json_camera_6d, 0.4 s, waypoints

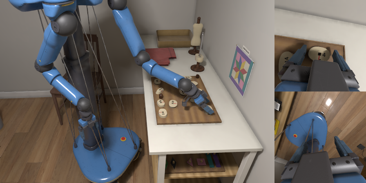R -296 256 1359, 2 81 58, -70 43 -57, 94. L 430 90 1308, 72 57 39, -1 58 -81, 91. Base. Camera 1683, -3 -81 -58
{"right": {"position": [-0.296, 0.256, 1.359], "rotation": [0.715, 0.393, -0.578, -0.699, 0.431, -0.571], "gripper": 0.094}, "left": {"position": [0.430, 0.090, 1.308], "rotation": [0.692, -0.584, -0.425, -0.011, 0.580, -0.815], "gripper": 0.091}, "base": [0.000, 0.000, 0.000]}

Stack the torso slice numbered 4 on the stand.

{"right": {"position": [-0.297, 0.256, 1.360], "rotation": [0.715, 0.393, -0.578, -0.699, 0.431, -0.571], "gripper": 0.094}, "left": {"position": [0.431, 0.097, 1.312], "rotation": [0.691, -0.584, -0.425, -0.012, 0.579, -0.815], "gripper": 0.085}, "base": [0.000, 0.000, 0.000]}
